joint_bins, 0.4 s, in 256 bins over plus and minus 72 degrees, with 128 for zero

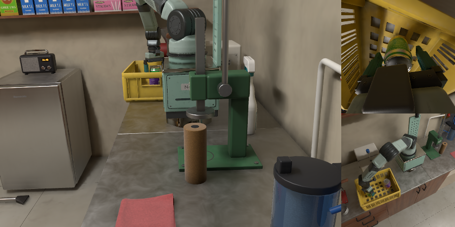R joints 52 58 -30 95 43 38 -40, 155 -522 966, 0 0 -100, -90 -43 0, 94. Camera 66 1238 1338, 1 -94 -33, -100 1 -4

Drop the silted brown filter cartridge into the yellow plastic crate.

125 121 124 130 124 133 131 255
